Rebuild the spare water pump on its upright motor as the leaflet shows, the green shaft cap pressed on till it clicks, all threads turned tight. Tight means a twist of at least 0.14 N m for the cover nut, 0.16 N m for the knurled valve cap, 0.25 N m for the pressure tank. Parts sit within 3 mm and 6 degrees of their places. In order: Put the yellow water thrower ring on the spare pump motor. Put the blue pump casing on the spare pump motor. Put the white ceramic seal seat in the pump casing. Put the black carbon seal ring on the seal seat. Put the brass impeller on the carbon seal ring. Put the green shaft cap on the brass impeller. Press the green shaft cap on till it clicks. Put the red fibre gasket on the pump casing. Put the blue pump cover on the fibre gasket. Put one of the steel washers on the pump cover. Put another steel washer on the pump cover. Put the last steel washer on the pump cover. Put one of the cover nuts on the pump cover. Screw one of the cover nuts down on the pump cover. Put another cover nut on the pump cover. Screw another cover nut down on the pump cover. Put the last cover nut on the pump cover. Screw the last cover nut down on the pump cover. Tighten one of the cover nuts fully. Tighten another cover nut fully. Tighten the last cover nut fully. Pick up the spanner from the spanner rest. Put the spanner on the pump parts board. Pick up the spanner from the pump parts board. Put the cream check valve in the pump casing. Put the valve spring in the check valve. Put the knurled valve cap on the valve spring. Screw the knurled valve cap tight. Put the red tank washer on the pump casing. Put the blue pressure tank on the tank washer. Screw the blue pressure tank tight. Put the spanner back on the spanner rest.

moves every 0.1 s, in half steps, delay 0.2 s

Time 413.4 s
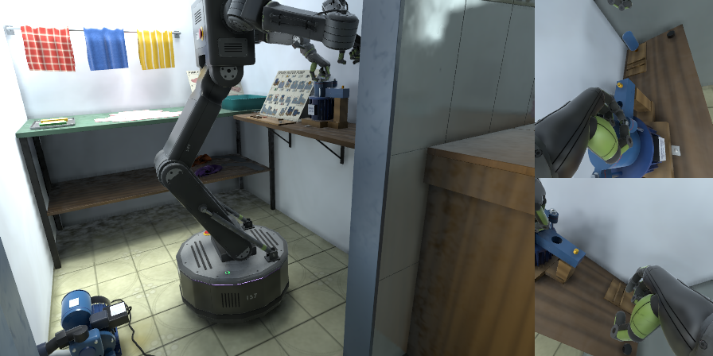C518 R579498582500600500587500550023t517521606i517573607m506544574r490540566l479539560e550474498 L561515642500600500415500552002t518466606i519441607m507456569r490458561l478460555e483454704

Lt500502501r500501504l501501504
Re500500500 L494500500501476501500e500514500
L494494500501444501500e504532496
L496492501501422499500i500501500
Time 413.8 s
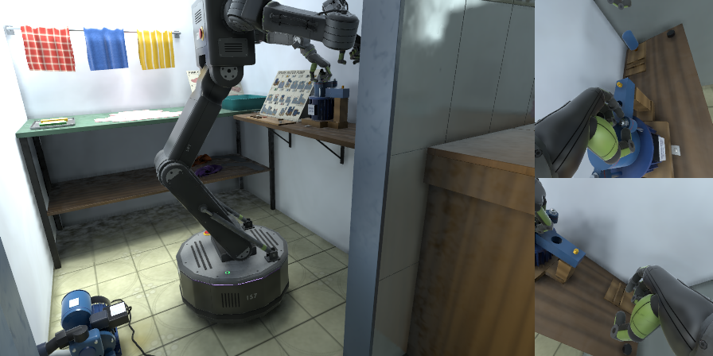C518 R580498582500600500587500550023t517521606i517573607m506544574r490540566l479539560e550474498 L561516642499600500412499547010t517471607i518435608m507457574r490460566l479461560e483455704

L496494501500412497500
L497494500500410497500
L497498500500408500500
L499498499503428500500
